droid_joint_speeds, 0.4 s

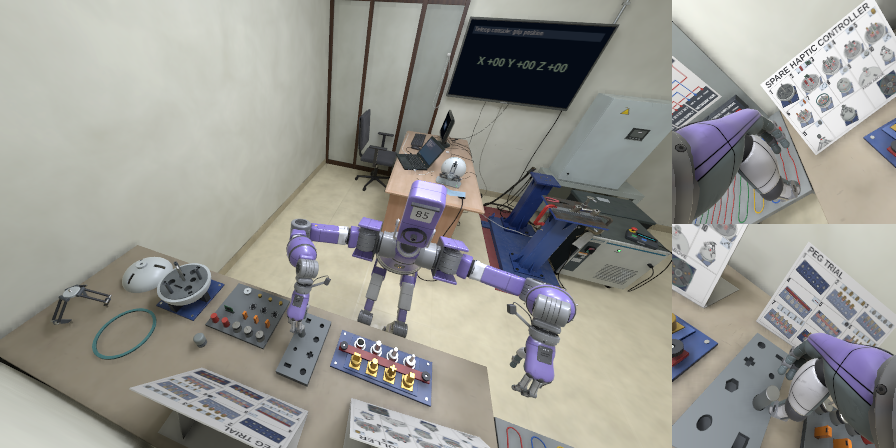R joints 147 78 -96 114 78 -71 38, 533 -333 115, 0 1 -100, 100 0 0, 41, tips 15 19 125, 23 75 126, 6 75 125, -10 40 66. L joints 150 72 -78 100 86 -90 28, 530 354 243, 0 0 -100, -100 0 0, 50, tips 15 -14 124, 24 -80 125, 6 -79 125, -10 -40 66. Torso joints 255. Base. Camera 961 -102 1000, -75 -21 -63, -31 95 6

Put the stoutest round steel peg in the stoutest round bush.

[-0.07, 0.03, -0.03, 0.05, -0.07, 0.07, 0.05, 0.61, 0.000, 0.005, -0.001, 0.000, -0.005, 0.000, 0.000, -0.005, 0.000, 0.000, 0.000, 0.000, 0.00, 0.00, 0.00, 0.00, 0.00, 0.00, 0.00, 0.48, 0.000, 0.000, 0.000, 0.000, 0.000, 0.000, 0.000, 0.000, 0.000, 0.000, 0.000, 0.000, 0.000, 0.000, 0.000, 0.000]
